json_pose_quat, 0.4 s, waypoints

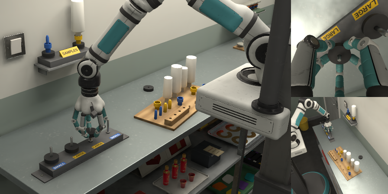R 531 321 76, 0 0 -100, 100 1 0, 43, tips 0 -29 146, 25 -8 146, 16 24 146, -17 24 146, -27 -9 146. Base. Camera -490 1265 865, 57 -70 -42, -76 -64 4
{"arm": {"position": [0.531, 0.321, 0.076], "rotation": [0.001, 0.705, 0.709, 0.000], "gripper": 0.043, "thumb": [0.000, -0.029, 0.146], "index": [0.025, -0.008, 0.146], "middle": [0.016, 0.024, 0.146], "ring": [-0.017, 0.024, 0.146], "little": [-0.027, -0.009, 0.146]}, "base": [0.000, 0.000, 0.000]}

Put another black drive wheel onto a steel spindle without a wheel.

{"arm": {"position": [0.531, 0.321, 0.066], "rotation": [0.001, 0.705, 0.709, 0.001], "gripper": 0.028, "thumb": [0.000, -0.008, 0.135], "index": [-0.003, 0.002, 0.128], "middle": [0.002, -0.002, 0.130], "ring": [-0.003, 0.001, 0.131], "little": [-0.002, 0.001, 0.131]}}
